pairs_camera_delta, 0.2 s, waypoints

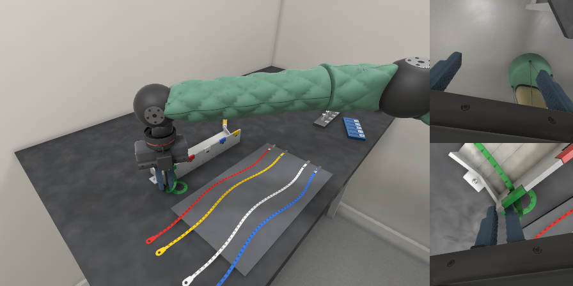R -121 99 595, -2 83 56, 95 -15 27, 13. L -114 179 98, -3 83 55, 77 -33 54, 110. Camera 442, 3 -83 -56

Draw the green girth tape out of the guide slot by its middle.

R: position x=-1 y=+10 z=+6 rotation rx=+0.0 ry=+0.0 rz=+0.1 | L: position x=+0 y=+0 z=+0 rotation rx=+0.0 ry=+0.1 rz=+0.0
